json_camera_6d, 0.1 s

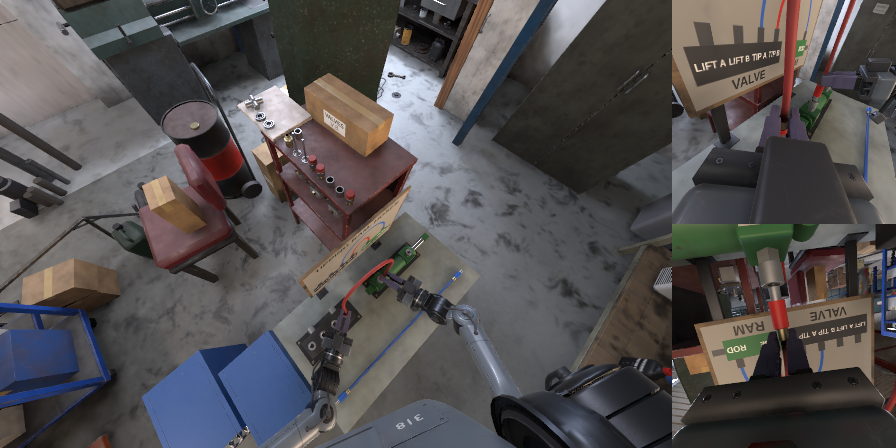R 189 199 847, -75 -42 50, -62 71 -33, 14. L 33 318 793, 31 -78 54, 95 28 -14, 14. Base. Camera 1027, 0 -43 -90
{"right": {"position": [0.189, 0.199, 0.847], "rotation": [0.220, 0.561, 0.798, -0.620, 0.712, -0.330], "gripper": 0.014}, "left": {"position": [0.033, 0.318, 0.793], "rotation": [0.046, -0.552, -0.832, 0.950, 0.283, -0.135], "gripper": 0.014}, "base": [0.000, 0.000, 0.000]}

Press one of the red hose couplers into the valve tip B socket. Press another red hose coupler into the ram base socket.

{"right": {"position": [0.189, 0.204, 0.857], "rotation": [0.220, 0.560, 0.799, -0.619, 0.713, -0.329], "gripper": 0.000}, "left": {"position": [0.033, 0.322, 0.802], "rotation": [0.047, -0.552, -0.833, 0.949, 0.284, -0.135], "gripper": 0.000}, "base": [0.000, 0.000, 0.000]}
